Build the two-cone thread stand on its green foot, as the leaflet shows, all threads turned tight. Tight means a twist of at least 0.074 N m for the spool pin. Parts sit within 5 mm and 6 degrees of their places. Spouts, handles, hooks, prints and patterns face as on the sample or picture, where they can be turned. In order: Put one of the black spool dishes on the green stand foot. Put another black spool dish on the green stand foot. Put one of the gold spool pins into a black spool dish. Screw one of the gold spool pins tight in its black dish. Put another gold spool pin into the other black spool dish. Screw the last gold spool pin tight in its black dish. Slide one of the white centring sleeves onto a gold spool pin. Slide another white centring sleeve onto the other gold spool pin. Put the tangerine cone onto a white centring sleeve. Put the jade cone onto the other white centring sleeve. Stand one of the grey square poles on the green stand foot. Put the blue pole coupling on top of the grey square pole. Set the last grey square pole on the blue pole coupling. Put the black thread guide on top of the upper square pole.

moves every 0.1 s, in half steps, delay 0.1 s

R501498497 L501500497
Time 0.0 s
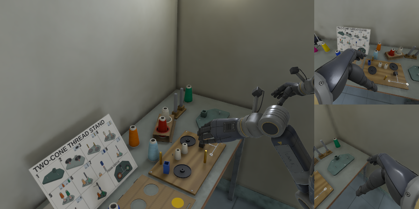C532 R629660513447584513524500597096t515488623i521606624m504606625r487607622l472604602e664681437 L548647438502580560600504491096t515512623i521394624m504394625r487393622l472396602e615671386

B504500504
B514501516
L497500499 B527503531
B539505544
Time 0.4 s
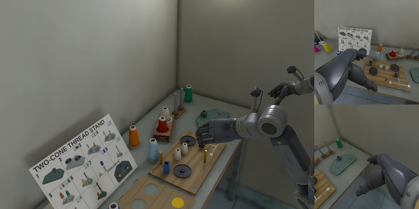C532 R623660514447584511521500598096t515488623i521606624m504606625r487607622l472604602e661681439 L544646437500580561600505494096t515512623i521394624m504394625r487393622l472396602e613671388

B547506552
B550506555
B547506553
B541505546
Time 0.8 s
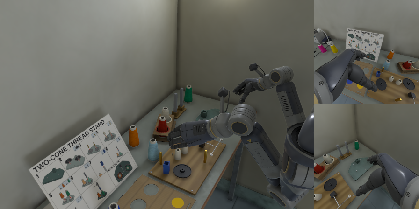C532 R583661523446584502506501600096t515488623i521606624m504606625r487607622l472604602e636681453 L517647434491580559599504510096t515512623i521394624m504394625r487393622l472396602e596671395

B531504536
B518502521
hold
hold
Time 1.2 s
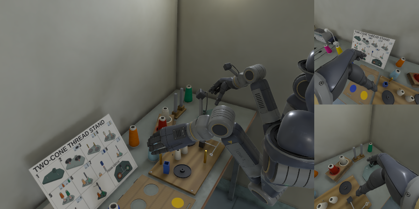C532 R561661524446584498496501600096t515488623i521606624m504606625r487607622l472604602e616681460 L503647429486580558598504519096t515512623i521394624m504394625r487393622l472396602e583671399

hold
hold
hold
hold
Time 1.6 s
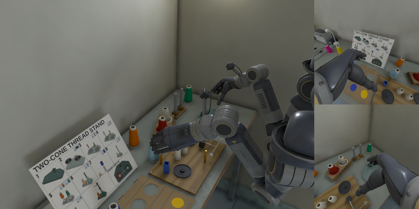C532 R563660524446584498497501600096t515488623i521606624m504606625r487607622l472604602e617681460 L506647429485580558598504519096t515512623i521394624m504394625r487393622l472396602e584671399

hold
hold
hold
hold
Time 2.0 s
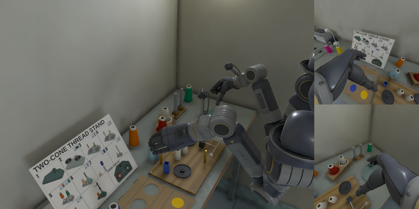C532 R562660524446584498497501600096t515488623i521606624m504606625r487607622l472604602e616681460 L505647429485580558598504519096t515512623i521394624m504394625r487393622l472396602e583671399

hold
Ri498500500m500487500r500495501
Ri496500500m500461491r500472499l501485506
Ri495500500m501444468r501440477l505454502
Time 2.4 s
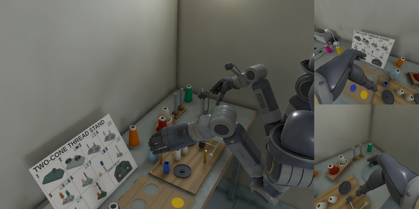C532 R562660524446584498497501600096t515488623i520606624m504597625r487603622l472604603e617681460 L505647430485580558598504519096t515512623i521394624m504394625r487393622l472396602e583671399

Rm502456454r502443452l507438477
Ri498500500m502479461r505469449l506455454
Rm501495481r502493473l504484459
Rr500500492
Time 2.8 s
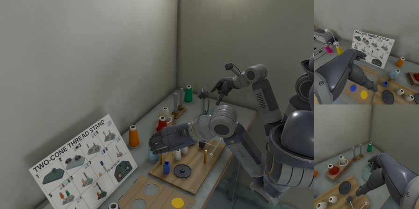C532 R562660524446584498497501600071t515488623i516605624m506544577r490540572l478537572e617681460 L505647430485580558598504519096t515512623i521394624m504394625r487393622l472396602e583671399

Rr500501496l501500495
R497496490t500506502i500494502m500500499l501500498
R487490473t500512501i500489501
R472494451500502500500t500511501i500488501l500501499
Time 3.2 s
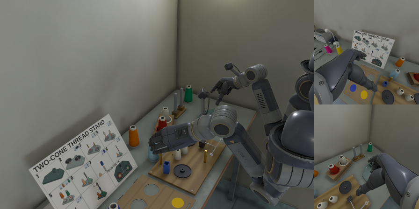C532 R562660523446584498497501600067t515491624i515602625m506543575r490540567l479538560e616681460 L505647430485580558598504519096t515512623i521394624m504394625r487393622l472396602e583671399

R460512431501502497500t500511500i500489500
R453532419501502497500t500510500i500488500
R451542415t500511500i500488500
R452548417500504500500t500511500i500491500
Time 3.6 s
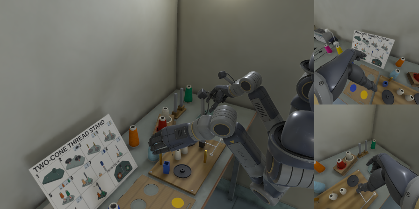C532 R552664508447585499498500600043t515506625i515585626m506543574r490540566l479539560e620682455 L505647429485580558598504519096t515512623i521394624m504394625r487393622l472396602e583671399

R454552420499504498500i500493500m500500499r500500499l500500499
R455554422501502497500t500499500i500499500m500501500r500499500l501500500
R453556423t500499500i500498500m500500501l501500500
R454558425500502500500t501515498i501484497m500500499r500500499l500500499
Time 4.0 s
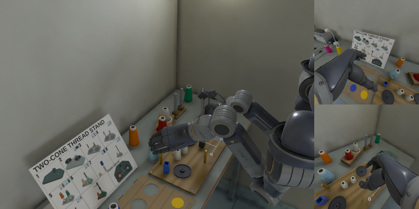C532 R542676491448586501501500600033t515513625i515578626m506544574r490540566l479539560e627683450 L505647429485580558598504519096t515512623i521394624m504394625r487393622l472396602e583671399

R457560425499504498500t500501500i499500500m500499500r500501500l499500500
R457562425t499499500i499505500
R458566427t499495500m500500501l500500501
R462566434499502498500i500503500
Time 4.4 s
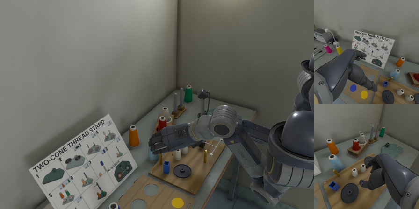C532 R532690475449586502503500600029t515516625i515576625m506543574r490541566l478539559e627683451 L505647429485580558598504519096t515512623i521394624m504394625r487393622l472396602e583671399

R467564443
R476558454
R486546471
R495530487
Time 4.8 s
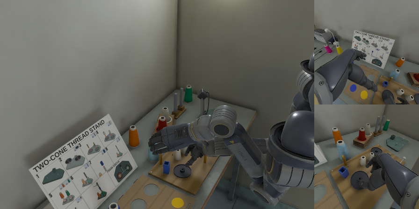C532 R525703464450587502504500600030t515516624i515578625m506543574r490541566l478539560e623683452 L505647429485580558598504519096t515512623i521394624m504394625r487393622l472396602e583671399

R500514496
hold
hold
hold
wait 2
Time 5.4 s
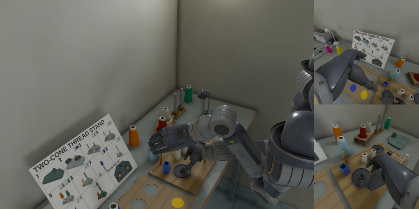C532 R525706463450587502504500600030t515516624i515578625m506543574r490541566l478539560e623683452 L505647429485580558598504519096t515512623i521394624m504394625r487393622l472396602e583671399

R502498499
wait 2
R495508499t500505500i500495500
R488520500
R486530499t500505500i500495500
R488534500t500504500i500495500
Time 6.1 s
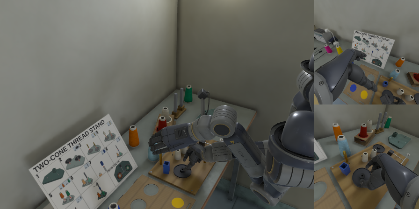C532 R523709463450587502504500600024t515520624i515574625m506543574r490541566l478539560e622682452 L505647429485580558598504519096t515512623i521394624m504394625r487393622l472396602e583671399

R495528499t500503500
R500518500t500503500i500495500
R502508499t500504500i500495500
Ri500495500
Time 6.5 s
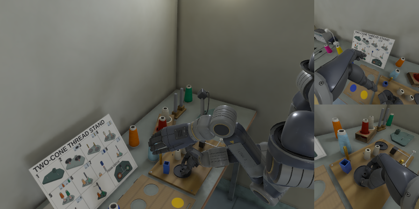C532 R522715463450587502504500600017t515524624i515568625m506543574r490541566l478539560e622682452 L505647429485580558598504519096t515512623i521394624m504394625r487393622l472396602e583671399

Rt500504500i500495500
Rt500504500i500495500
Rt500504500i500495500
Rt500504500i501495500
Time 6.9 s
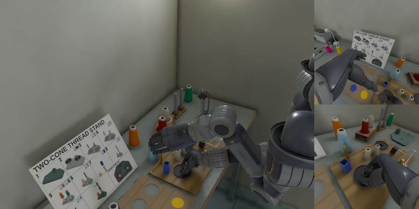C532 R522715463450587502504500600010t515528624i515563626m506543574r490541566l478539560e622682452 L505647429485580558598504519096t515512623i521394624m504394625r487393622l472396602e583671399

Rt500502499i500497499
R502500499t500509498i501491497m500500498r500500498l501500498
Rt501515495i502485494m500500497r500500497
R502498499t502517495i503484494m500500497r500500497l501500497
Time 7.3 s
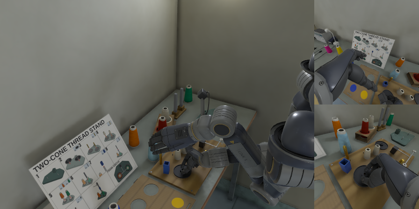C532 R522715463450587502504500600008t515529624i516560625m506544573r490541565l479539559e622682452 L505647429485580558598504519096t515512623i521394624m504394625r487393622l472396602e583671399

R502486499t502517495i503484494m500500497r500500497
R502474499m500500497r500500497l501500497
R501468497m500500497r500500497
R501468497m500500497r500500497l500500498
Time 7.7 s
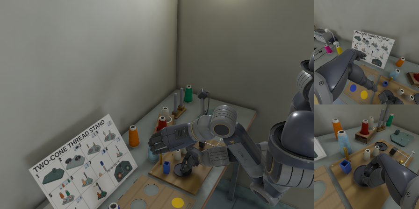C532 R522712463450587502504500600007t515530624i516560625m506544570r490540562l479539556e622682452 L505647429485580558598504519096t515512623i521394624m504394625r487393622l472396602e583671399

R502480499m500500497r500500497l500500498
hold
Rm500500497r500501498l500501498
hold
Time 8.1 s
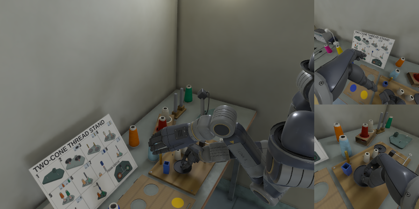C532 R522708463450587502504500600007t515530624i516560625m506544566r491541558l479540553e621682452 L505647429485580558598504519096t515512623i521394624m504394625r487393622l472396602e583671399

R501496502500502500500
R506476510500504500500m500501498r499501499l500501499
R514456524500508500500
R531450549500514500500
R543456575500520500500t503517495r500501499l500501499
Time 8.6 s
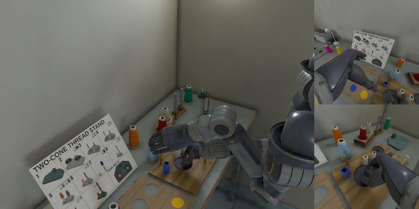C532 R523703466450587503507500600007t515530624i516560625m506545563r490542557l478541551e620682452 L505647429485580558598504519096t515512623i521394624m504394625r487393622l472396602e583671399

R550466587500524500500
R550476591500524500500
R552484590500524500500
R552488590500526500500
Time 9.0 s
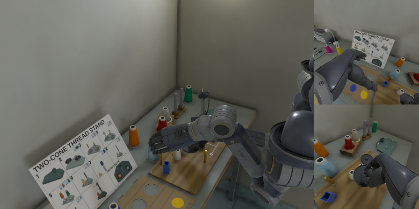C532 R533696484451587511523501597007t516530624i516560625m506545563r490543556l478542551e624683452 L505647429485580558598504519096t515512623i521394624m504394625r487393622l472396602e583671399

R550492591500526500500
R550498591500526500500
R552500590500526500500
R552502590500524500500
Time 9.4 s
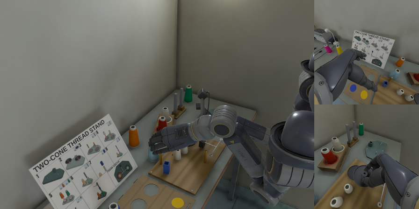C532 R544694504454587519541501591007t516530624i516560625m506545563r490543556l478542551e626683451 L505647429485580558598504519096t515512623i521394624m504394625r487393622l472396602e583671399

R549506589500524500500
R549510589500526500500
R549512589500526500500
R550518587500524500500
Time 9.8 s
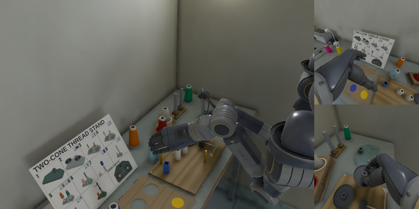C532 R555696525459587527557502582007t516530624i516560625m506545563r490543556l478542551e624683452 L505647429485580558598504519096t515512623i521394624m504394625r487393622l472396602e583671399

R546522580500522500500
R539528568500520500500
R526528545500514500500
R516526523502508499500
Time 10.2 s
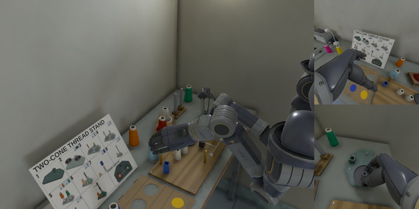C532 R565701543464587532570503571007t516530624i516560625m506545563r490543556l478542551e619682455 L505647430485580558598504519096t515512623i521394624m504394625r487393622l472396602e583671399

R507514508
hold
hold
hold
hold
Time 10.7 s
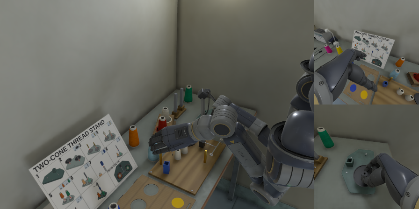C532 R567705546465587534573502569007t516530624i516560625m506545563r490543556l478542551e619682456 L505647429485580558598504519096t515512623i521394624m504394625r487393622l472396602e583671399

hold
R498496497
hold
R501498497
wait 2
R501504497
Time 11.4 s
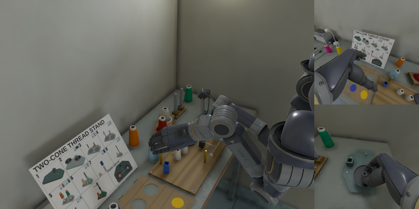C532 R567705546465587534573502569007t516530624i516560625m506545563r490543556l478542551e619682456 L505647430485580558598504519096t515512623i521394624m504394625r487393622l472396602e583671399

R501510497
R501514497
R502518496
R502520496
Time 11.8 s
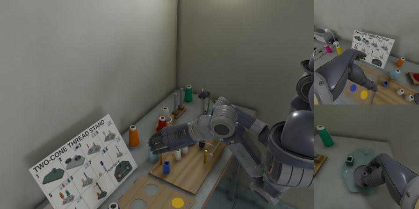C532 R567708546465587534573502569007t516530624i516560625m506545563r490543556l478542551e619682455 L505647430485580558598504519096t515512623i521394624m504394625r487393622l472396602e583671399

R502520499501500502500
R502520499
R501520497
R501516497
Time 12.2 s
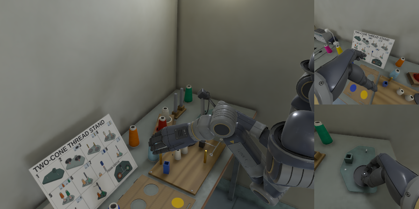C532 R567713546465587535573502569007t516530624i516560625m506545563r490543556l478542551e621682454 L505647430485580558598504519096t515512623i521394624m504394625r487393622l472396602e583671399

R501510497
hold
hold
Rt502513496i501488496
R500496500t501504499i500496499
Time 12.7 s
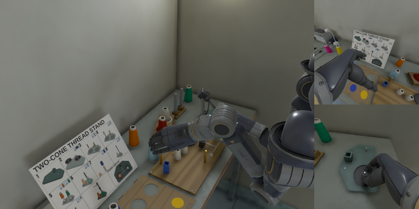C532 R567715546465587535573502569007t516530624i516560625m506545563r490543556l478542551e621682454 L505647429485580558598504519096t515512623i521394624m504394625r487393622l472396602e583671399

Rt500499500i500501500
Rt500498500i501502500
R501498497t500497500i500503500
Rt500496500i500504500
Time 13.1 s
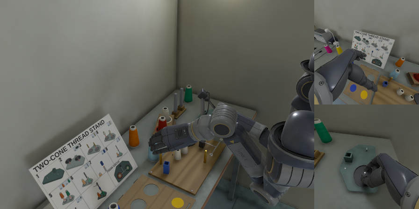C532 R567714546465587534573502569010t516528624i516562625m507545563r490543556l478542551e621682454 L505647430485580558598504519096t515512623i521394624m504394625r487393622l472396602e583671399

R501496497t500498500i500504500m500499504r500500503l500499503
R501484497t500490500i500511500m500499506r500499504
R501468497i499512500m500500506r500498507l501498506
R492452491500494500500t500492500m500500506l500499503
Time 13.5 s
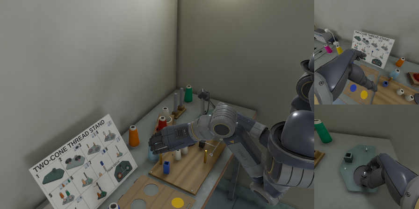C532 R567713546465587535573502569018t515523624i516569625m507544566r490542558l478541553e621682454 L505647430485580558598504519096t515512623i521394624m504394625r487393622l472396602e583671399

R481442479502486499500m500500505r500500503l501498503
R467452463502476499500r500500502l501499503
R459468452500468500500i500501500m500500502r500500502
R451480447500464500500r500500502
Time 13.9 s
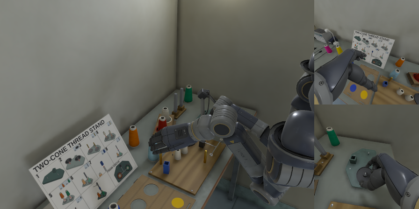C532 R563703542462587531565501576030t515516624i515577625m507544573r490541564l479539558e621682454 L505647430485580558598504519096t515512623i521394624m504394625r487393622l472396602e583671399

R448488447502462499500l500500501
R448494447502462499500
R450498446501464502500
R451502447501464502500
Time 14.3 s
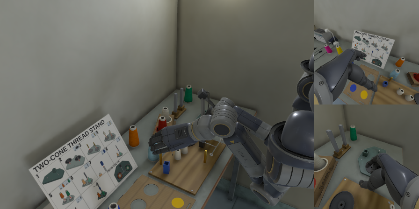C532 R552700530455587520542500591031t515515624i515578625m506544574r490541566l479539559e624683452 L505647429485580558598504519096t515512623i521394624m504394625r487393622l472396602e583671399

R449506448500464500500
R453510451500466500500
R459518457501468502500
R470522469501476502500
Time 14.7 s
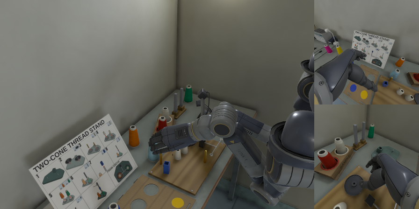C532 R540701519451587508516500599031t515515624i515578625m506544574r490541566l479539559e626683450 L505647429485580558598504519096t515512623i521394624m504394625r487393622l472396602e583671399

R484524479500486500500
R493516488
hold
hold
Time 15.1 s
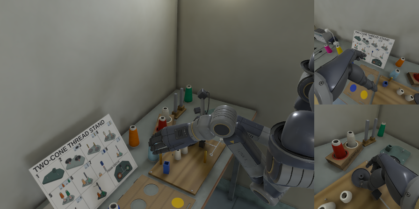C532 R536706514450587502504500600031t515515624i515578625m506544574r490541566l479539559e628683449 L505647429485580558598504519096t515512623i521394624m504394625r487393622l472396602e583671399

hold
hold
hold
R503498501
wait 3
R493510500t500505500i500495500
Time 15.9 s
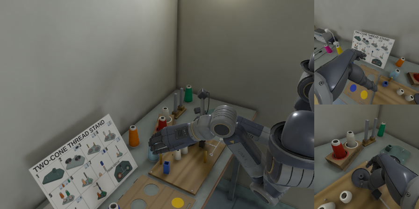C532 R536706514450587502504500600031t515515624i515578625m506544574r490541566l479539559e628683449 L505647429485580558598504519096t515512623i521394624m504394625r487393622l472396602e583671399

R486520499
R486530499t500505500i500495500
R488534500t500504500i500495500
R495528499t500504500i500495500
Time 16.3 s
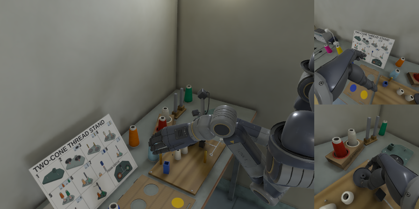C532 R533710514450587502504500600024t516520624i515573625m507544574r490541566l479539559e627683450 L505647429485580558598504519096t515512623i521394624m504394625r487393622l472396602e583671399

R499518498t500504500i500495500
Rt500504500i500495500
R502502499t499504500i500495500
Rt499504500i500495500
